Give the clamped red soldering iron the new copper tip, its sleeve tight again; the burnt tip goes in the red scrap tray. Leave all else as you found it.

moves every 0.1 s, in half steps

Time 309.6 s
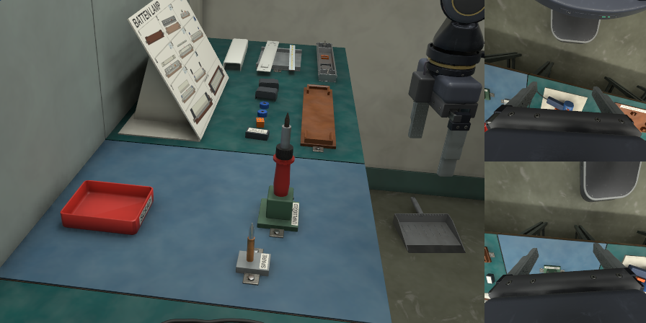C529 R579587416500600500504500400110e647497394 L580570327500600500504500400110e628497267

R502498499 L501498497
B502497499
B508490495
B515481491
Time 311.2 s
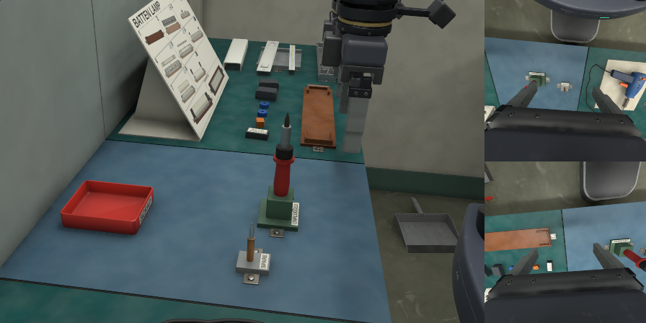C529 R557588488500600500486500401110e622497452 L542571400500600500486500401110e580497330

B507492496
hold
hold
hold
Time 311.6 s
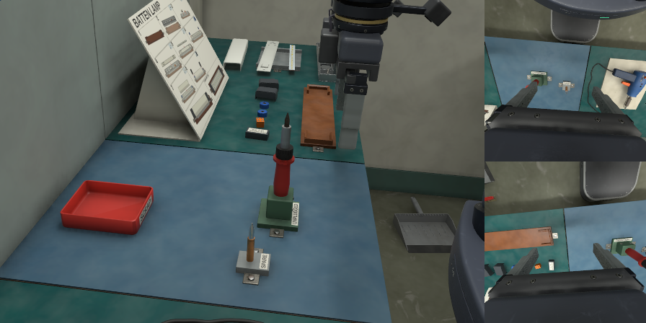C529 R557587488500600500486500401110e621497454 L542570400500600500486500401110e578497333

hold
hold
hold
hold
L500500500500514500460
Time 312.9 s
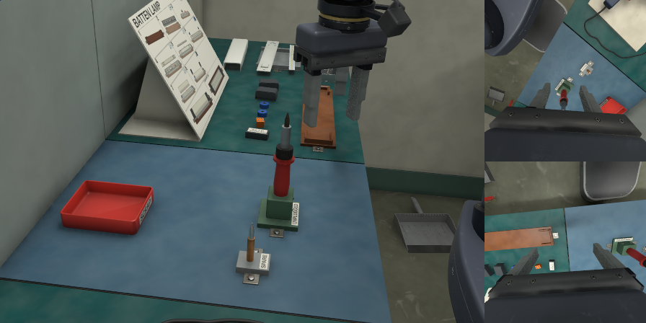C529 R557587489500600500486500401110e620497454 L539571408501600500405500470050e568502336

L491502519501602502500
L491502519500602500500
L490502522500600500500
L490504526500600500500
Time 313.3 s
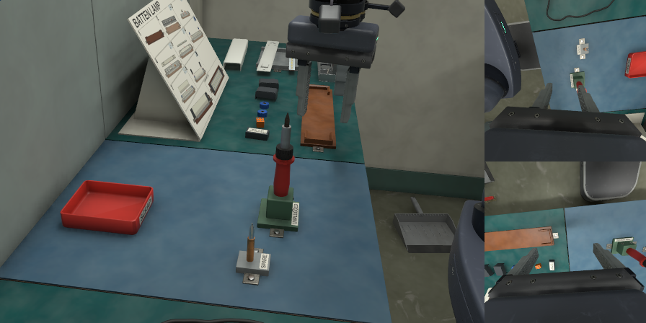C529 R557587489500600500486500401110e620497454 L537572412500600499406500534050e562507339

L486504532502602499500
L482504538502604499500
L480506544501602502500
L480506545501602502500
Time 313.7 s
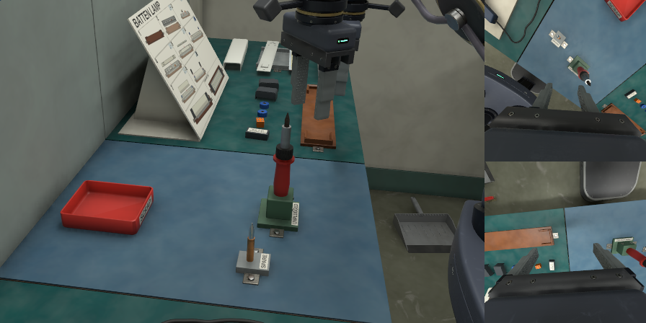C529 R557587489500600500486500401110e621497454 L532573421500600500463500593050e556514347

L480506545500600500500
L480504544500596500500
L483506540500590500500
L489504529503568501500
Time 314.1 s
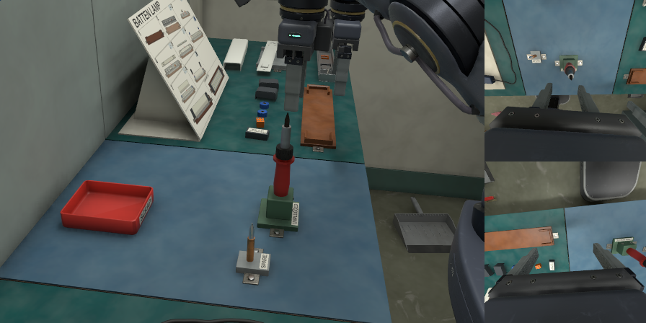C529 R557587489500600500486500401110e621497454 L528575431501600499532501595050e552523357

L493502518503544501500
L497498508501522502500
hold
L501498497500500500500
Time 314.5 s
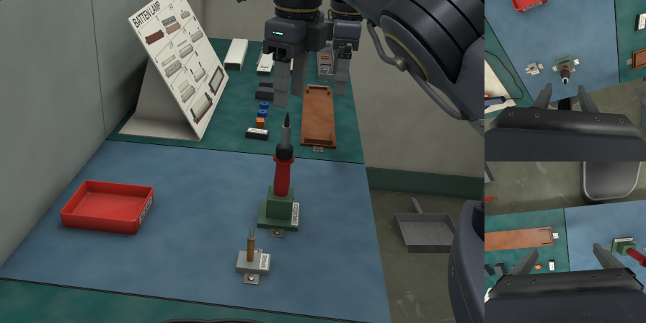C529 R557587489500600500486500401110e621497454 L527575434500600500551501586050e552525360

hold
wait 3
L503498497
L505496496
hold
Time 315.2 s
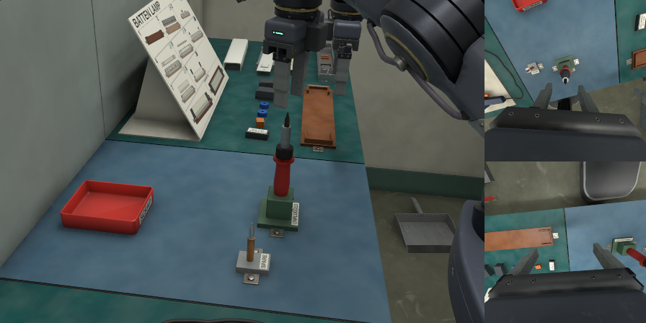C529 R557587489500600500486500401110e621497454 L527575434500600500550500586050e552525360

hold
hold
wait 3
L501512497500500500492
L501530497
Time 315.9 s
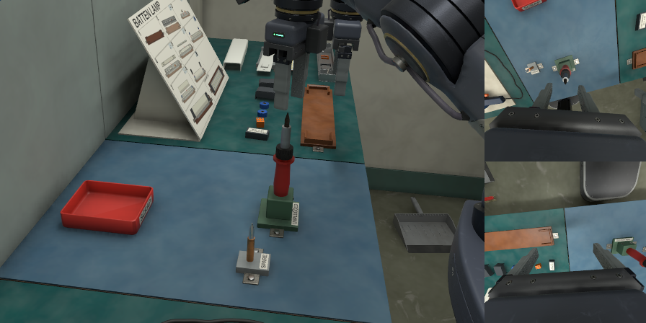C529 R557587489500600500486500401110e621497454 L527577434500600499550500586050e552525360

L501552497
L501564497
L501568497e477522492
L504560498
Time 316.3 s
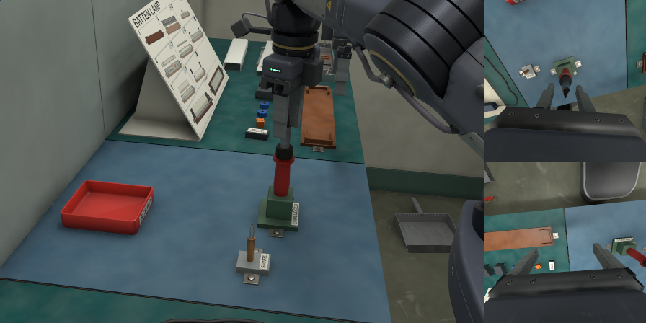C529 R557587489500600500486500401110e621497454 L527588434500600499550500586042e549528359

L503552497
L501540497
L501528497
L502520499
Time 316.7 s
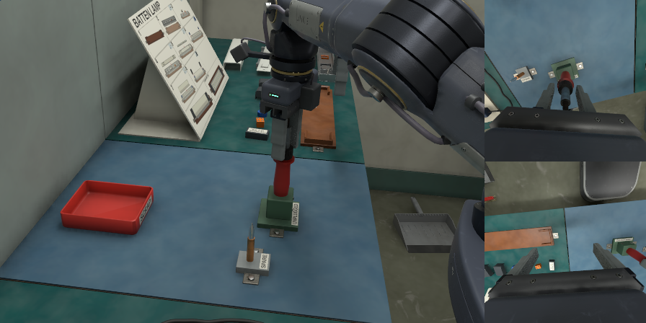C529 R557587489500600500486500401110e620497454 L527598434500600499550500586042e546531358

hold
hold
L501498497501500502460
L503498497501500502460
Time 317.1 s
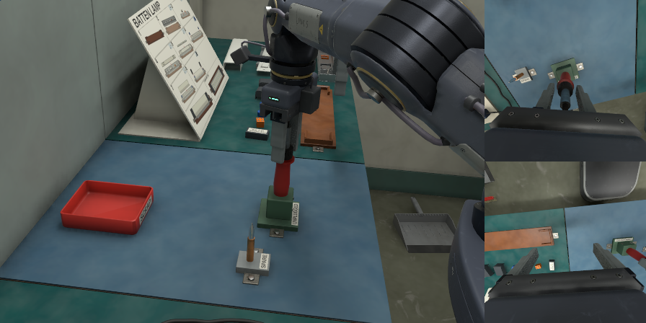C529 R557587489500600500486500401110e620497454 L527599434500600500550500586042e546532358

L503498497500500500460
hold
L502498499502500499473
hold
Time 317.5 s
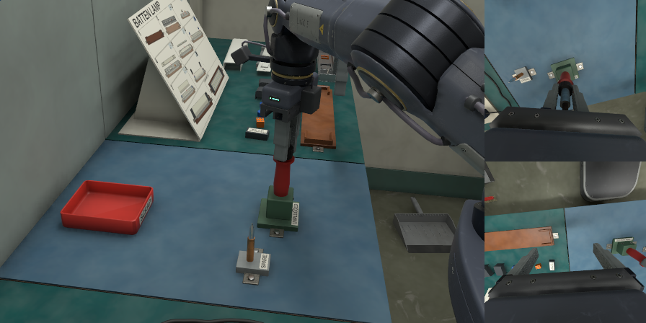C529 R557587489500600500486500401110e620497454 L527599434500600500550500586025e546531358

hold
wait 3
L501498497500456500500
L501498497500414500500
L501498497500392500500
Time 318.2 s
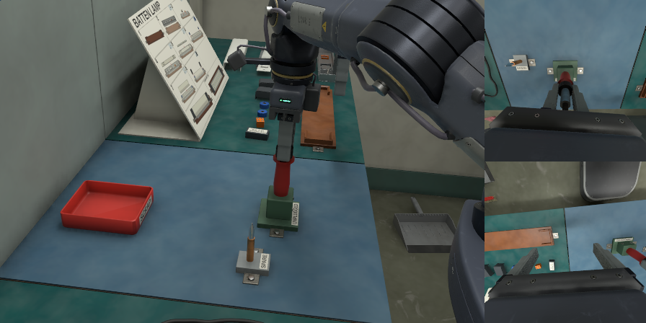C529 R557587489500600500486500401110e620497454 L527599434500600500523500597025e547530359

L501498497500390500500
L500498496500392500500
L500498496500392500500
L500498496500392500500
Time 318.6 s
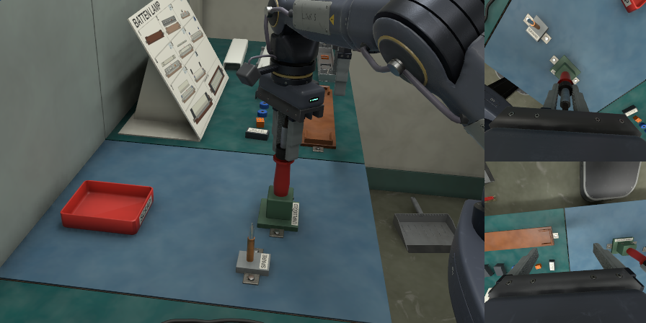C529 R557587489500600500486500401110e620497454 L527599434500600500438500579025e551527360

L500498496500392500500e512492508
L502498495500392500500
L501498493500392500500
L501498493500394500500
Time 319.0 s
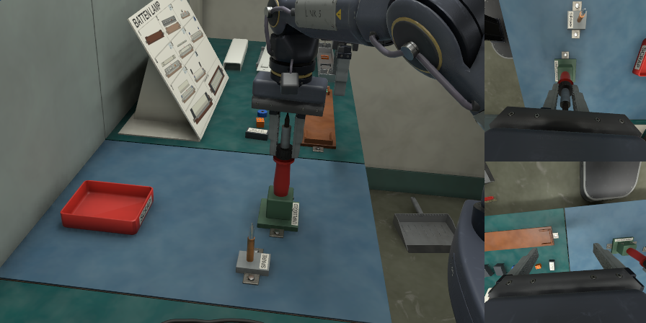C529 R557587489500600500486500401110e621497454 L527599434500600501401500512025e554524362

L501498493498392501500
L503498492498392501500
L504498494500390500500
L504498494499390498500
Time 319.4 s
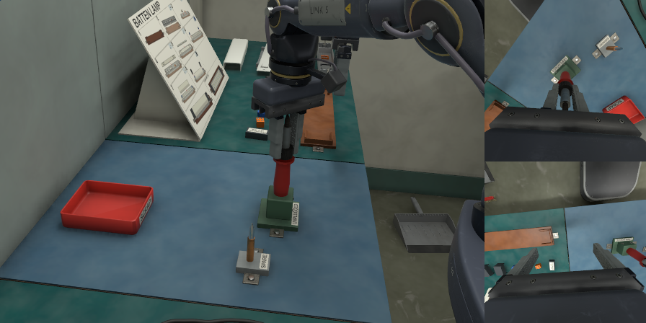C529 R557587489500600500486500401110e621497454 L527599434500600501422500438025e558522364

L504498494499394498500
L504498494499392498500
L506498493499394498500
L507498495500394500500
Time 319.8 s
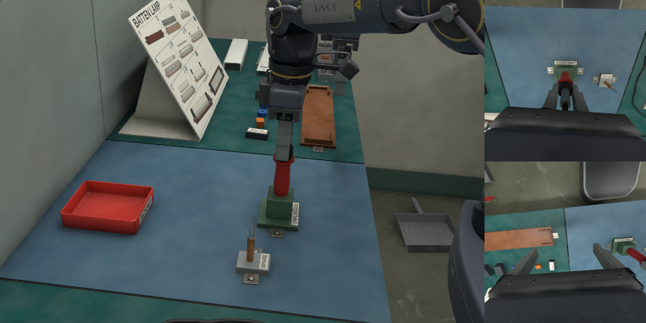C529 R557587489500600500486500401110e621497454 L527599434500600500489500401025e563520367

L507498495499394498500
L505498496499392498500
L505498496500394500500e516500513
L506498498500394500500
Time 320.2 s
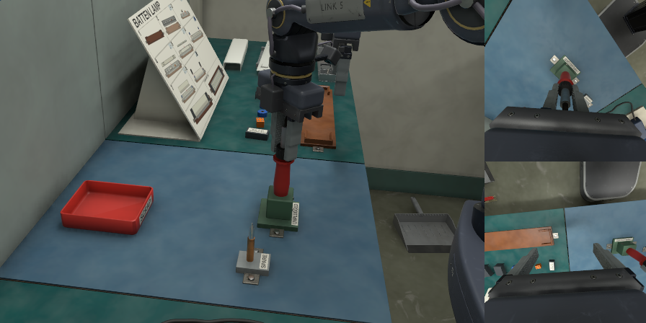C529 R557587489500600500486500401110e621497454 L527599434500600500562500422025e567519370

L506498498499392498500
L506498498500390500500
L504498498500394500500
L504498498500394500500
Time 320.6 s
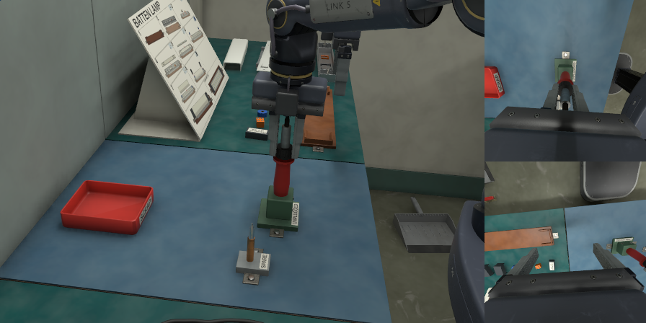C529 R557587489500600500486500401110e621497454 L527599434500600500599500490025e572519373

L504498498500402500511
L504498498500436500500
L502498499500476500500
hold
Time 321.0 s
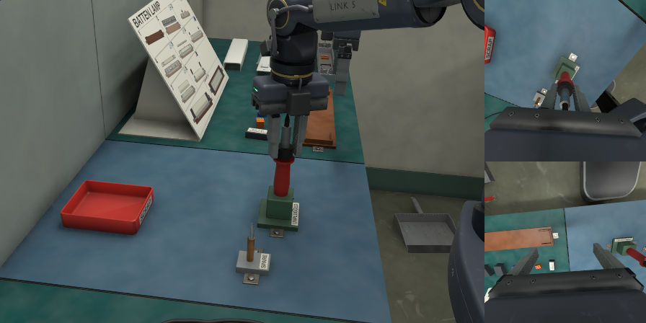C529 R557587489500600500486500401110e621497454 L527599434500600500596500528036e575519375

hold
hold
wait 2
L501498497500548500500
L501498497502594499500
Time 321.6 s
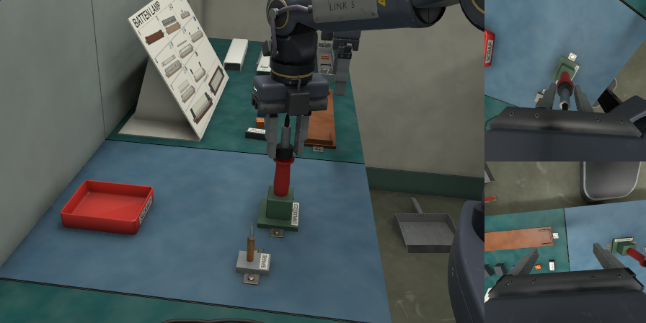C529 R557587489500600500486500401110e621497454 L527599434500600499599500515036e574519375

L501498497502612499500
L503500497500616500500
L503498497500614500500
L501498497500614500500
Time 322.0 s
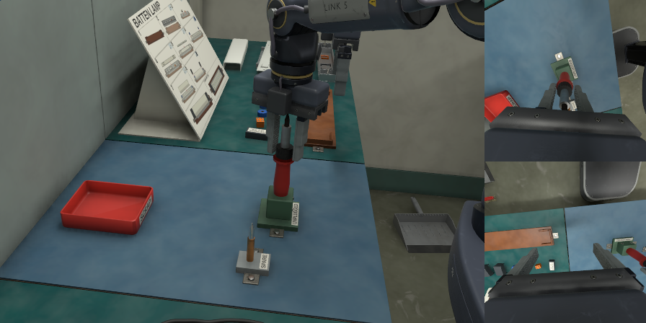C529 R557587489500600500486500401110e621497454 L527599434500600500578500437036e569519371

L501498497500616500500
L502498499500614500500
L502498499502614499500
L501500497502614499500
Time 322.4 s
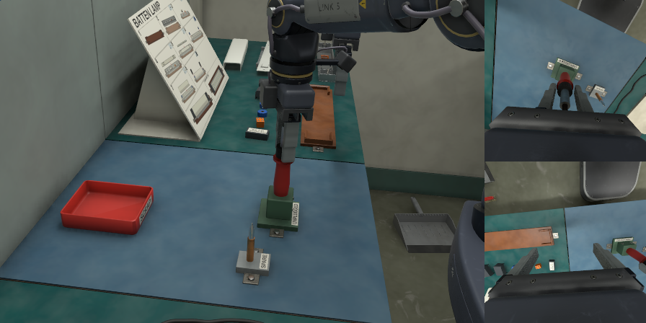C529 R557587489500600500486500401110e621497454 L527599434500600500504500400036e564520368

L501500497500616500500
L501498497500612500500
L503498497500614500500
L503498497500614500500
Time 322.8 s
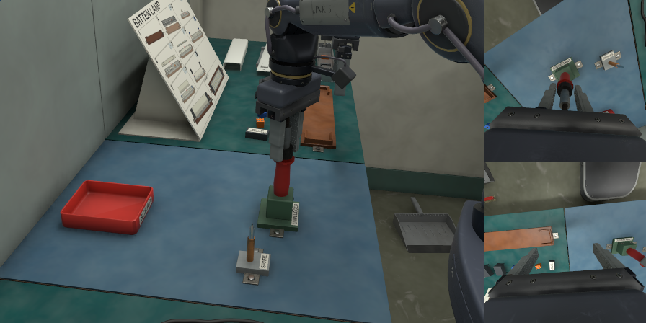C529 R557587489500600500486500401110e621497454 L527599434500600500436500423036e560521365

L502498499500616500500e473514488
L502498499500616500500
L501500497500616500500
L503500497500616500500
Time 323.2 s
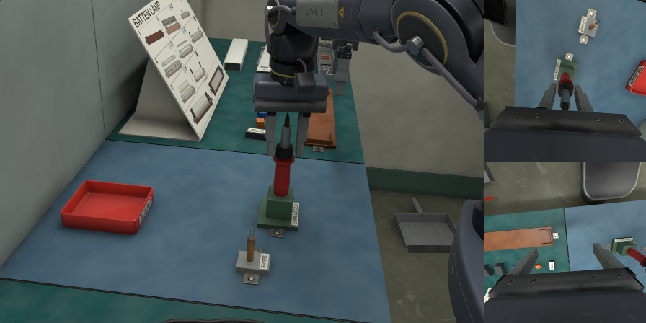C529 R557587489500600500486500401110e620497454 L527599434500600500400500509036e555524362

L502498499500614500500
L501498497500614500500
L501498497502614499500
L501498497502616499500
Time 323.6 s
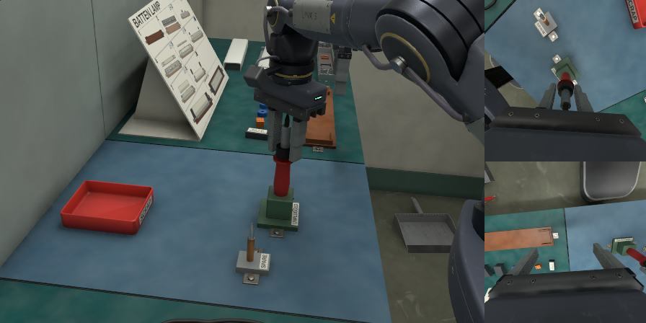C529 R557587489500600500486500401110e620497454 L527599434500600500440500580036e551527360

L504500498500614500500
L504500498500614500500
L502498499500616500500e482522493
L499498498501608502464
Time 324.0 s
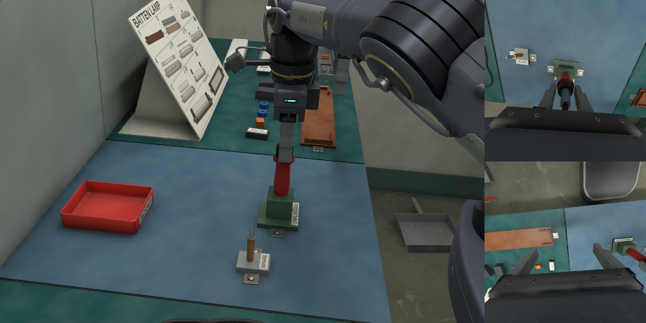C529 R557587489500600500486500401110e620497454 L527599434500600500520500598036e547530359

L501498497500568500500
L503498497502526499500
hold
L501498497500500500500
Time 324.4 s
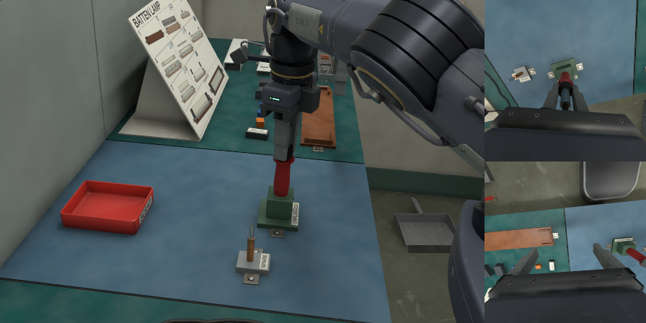C529 R557587489500600500486500401110e621497454 L527599434500600500548500588025e546531358

hold
L501498497500492500500
L501498497500454500500
L501498497500410500500
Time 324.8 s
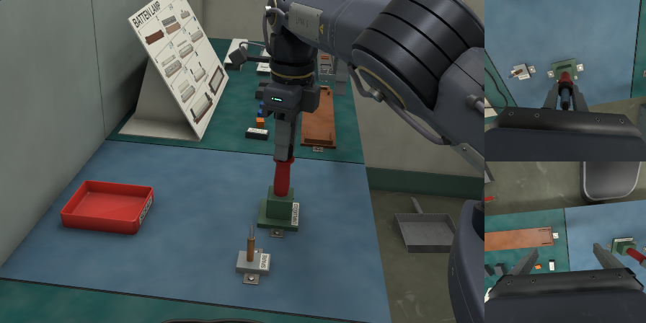C529 R557587489500600500486500401110e621497454 L527599434500600500536500593025e546531358

L501498497500390500500
L501498497500384500500
L501498497500384500500
L500498496500382500500
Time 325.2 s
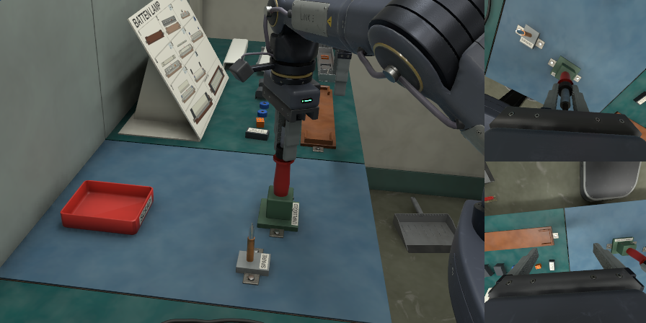C529 R557587489500600500486500401110e620497454 L527599434500600500466500594025e550527360

L500498496500384500500e515490509
L500498496498384501500
L502498495498386501500
L502498495500386500500
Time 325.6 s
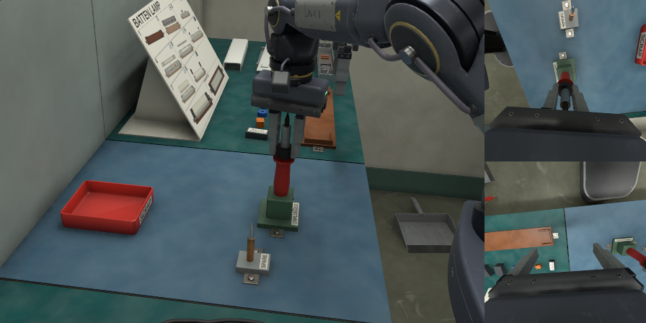C529 R557587489500600500486500401110e621497454 L527599434500600500404500526025e554524362

L502498495500384500500
L502498495499386498500
L502498495499386498500
L502498495500384500500
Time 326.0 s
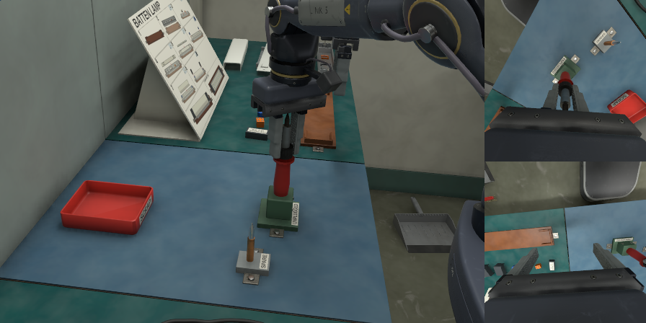C529 R557587489500600500486500401110e621497454 L527599434500600500416500446025e558522364

L504498494500384500500
L505498496499382498500
L505498496499382498500e516496513
L505498496500386500500
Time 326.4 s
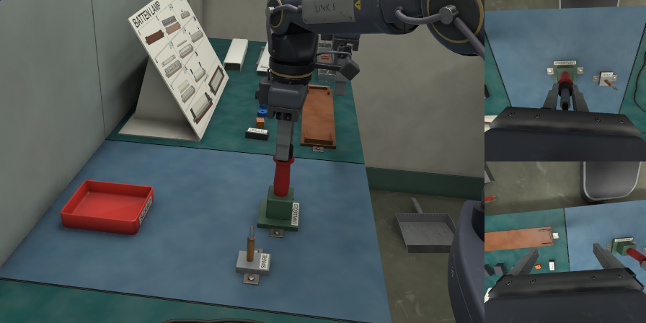C529 R557587489500600500486500401110e621497454 L527599434500600500486500401025e563520367

L505498496500386500500
L505498496500384500500
L505498496500386500500
L503498497500386500500
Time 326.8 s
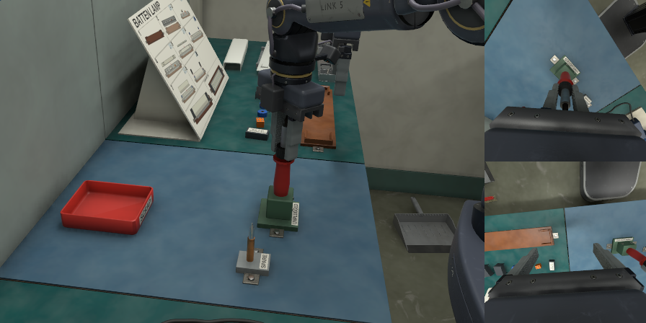C529 R557587489500600500486500401110e621497454 L527599434500600500564500424025e568519370

L504498498500386500500
L504498498500386500500
L504498498500386500500
L504498498500394500511
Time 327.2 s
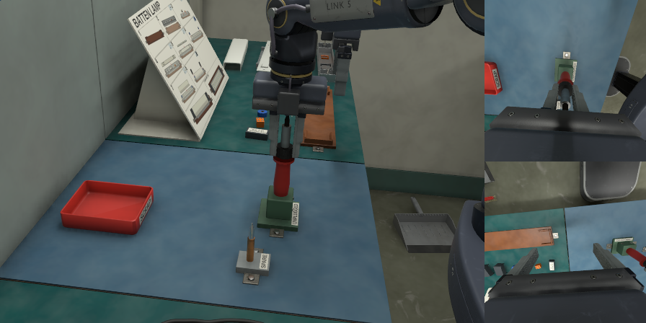C529 R557587489500600500486500401110e621497454 L527599434500600500600500497025e573519374

L504498498500430500500
hold
L501498497500496500500
L501498497
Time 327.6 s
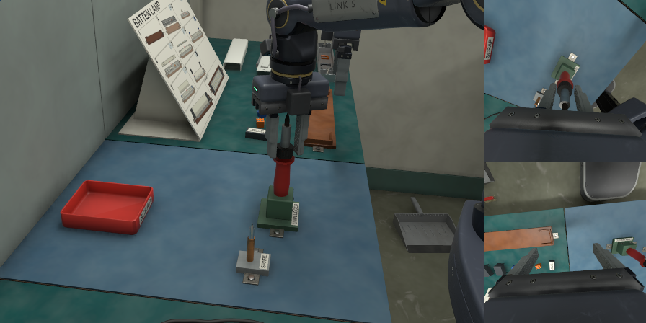C529 R557587489500600500486500401110e621497454 L527599434500600500596500528036e575519375

hold
hold
hold
L501500497500548500500
L501498497500594500500
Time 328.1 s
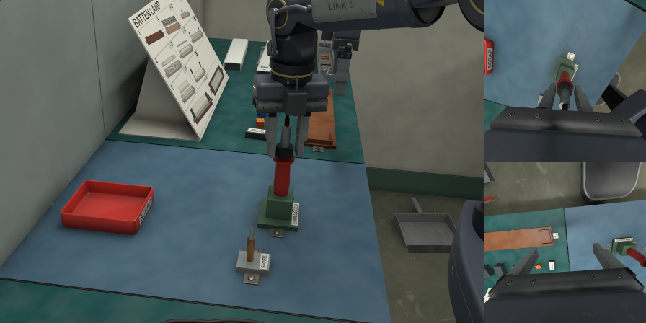C529 R557587489500600500486500401110e621497454 L527599434500600499600500505036e574519375

L501498497502612499500
L502498499502614499500
L501498497500614500500
L501498497500616500500
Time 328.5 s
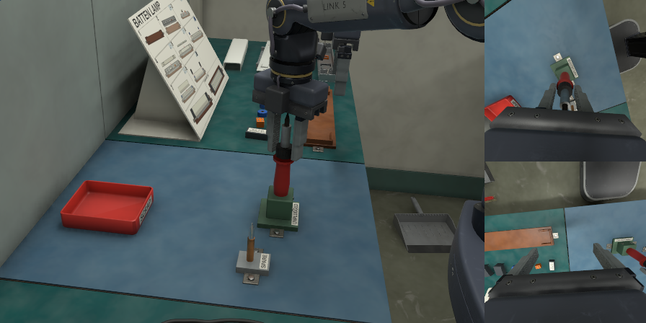C529 R557587489500600500486500401110e621497454 L527599434500600499570500429036e569519371

L501498497500616500500
L502498499502614499500
L504498498502614499500
L503498497500614500500e471508482
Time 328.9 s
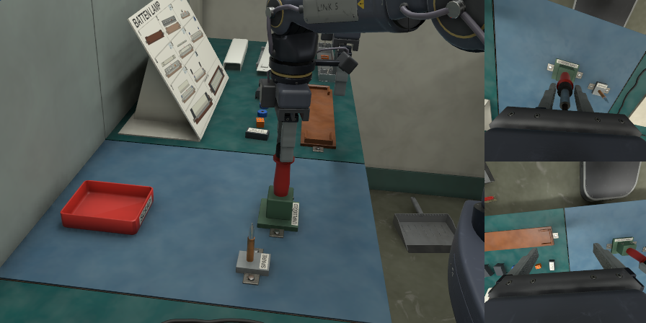C529 R557587489500600500486500401110e621497454 L527599434500600500493500400036e564520368

L503498497500616500500
L501500497500614500500
L501500497500616500500
L501498497500616500500
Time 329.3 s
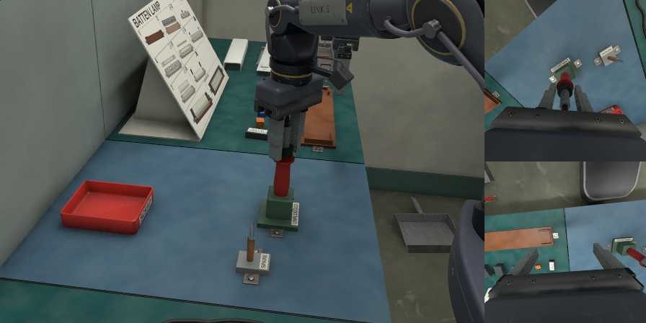C529 R557587489500600500486500401110e620497454 L527599434500600500421500439036e559521364

L502498499500616500500
L501498497500614500500
L501500497500616500500
L501500497500614500500
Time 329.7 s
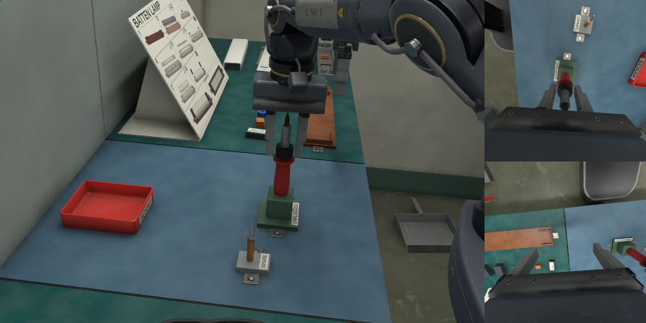C529 R557587489500600500486500401110e620497454 L527599434500600500402500519036e555524362

L504500498500616500500
L504498498502614499500
L504498498502616499500
L501498497500616500500
